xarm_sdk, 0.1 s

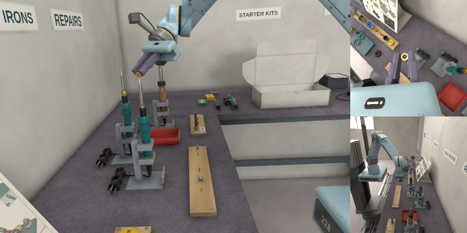R 538 -312 315, 55 60 -57, 74 -67 1, 16. Base. Camera 411 347 404, 6 -95 -31, -100 -4 -7
arm.set_servo_cartesian([538.0, -311.6, 314.7, 179.0, -54.9, 48.6])
arm.set_gripper_position(188)
base.move(0.0, 0.0, 0.0)

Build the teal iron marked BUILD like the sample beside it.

arm.set_servo_cartesian([538.9, -311.2, 297.7, 179.1, -55.0, 48.7])
arm.set_gripper_position(0)
base.move(0.0, -0.1, 0.0)
